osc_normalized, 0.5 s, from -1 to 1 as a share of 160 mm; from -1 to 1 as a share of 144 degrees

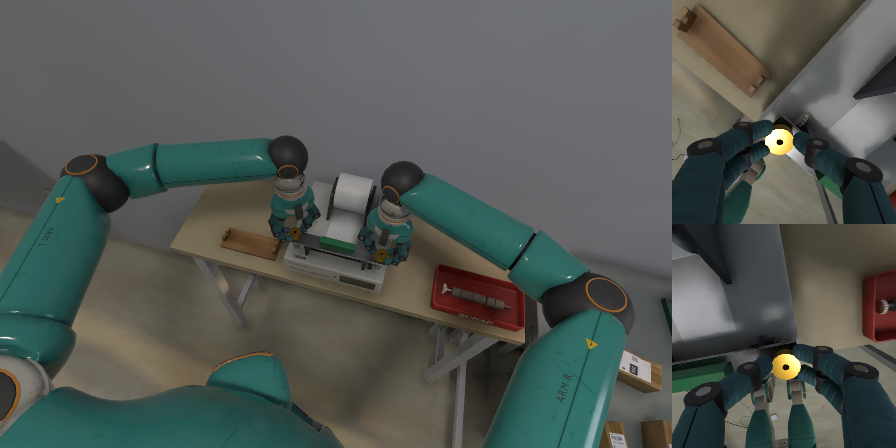R 496 -108 914, 0 0 -100, -13 -99 0, 20, tips 0 -19 146, 12 16 146, -12 19 147. L 494 88 915, 1 -1 -100, 65 -76 1, 19, tips 0 17 145, 12 -18 146, -12 -20 146. Base. Camera 107 -89 1586, 54 12 -84, 27 -96 4

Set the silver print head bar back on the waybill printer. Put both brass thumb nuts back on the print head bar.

[-0.002, -0.001, 0.001, 0.000, 0.000, -0.012, 0.46, 0.000, -0.044, 0.002, 0.000, 0.055, 0.002, 0.000, 0.036, 0.002, 0.001, -0.002, 0.001, 0.001, -0.001, -0.012, 0.44, 0.000, 0.048, 0.001, 0.000, -0.053, 0.003, 0.000, -0.047, 0.003, 0.000, 0.000, 0.000]
